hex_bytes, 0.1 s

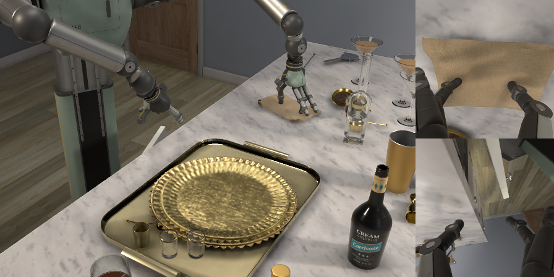R -134 806 1542, 28 78 55, -83 -9 55, 78, tips 0 -49 145, 23 103 129, 0 47 147, -23 102 129. L 315 842 1696, 1 100 -1, -61 2 80, 86, tips 0 53 144, 23 -103 129, 0 -51 147, -23 -103 129. Camera 861, 0 50 86, 100 0 0

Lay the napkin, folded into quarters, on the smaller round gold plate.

8008008008008008005FD8008008008008008008008008008008008008067FF80280080384751580080180E800800800800800800800800800
